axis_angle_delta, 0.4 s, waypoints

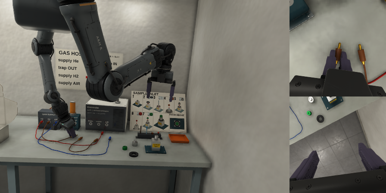R 461 -26 1170, 2 9 -100, 81 -59 -4, 94. L 138 453 818, 37 18 -91, 45 -89 0, 14. Base. Camera -17 -841 1373, 43 88 -21, 90 -43 8

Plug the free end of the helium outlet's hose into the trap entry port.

left position: -0.2 0.2 1.0; rotation: 0.00 0.00 1.00 4.0; gripper: 0.0
base: 0.0 0.0 0.0
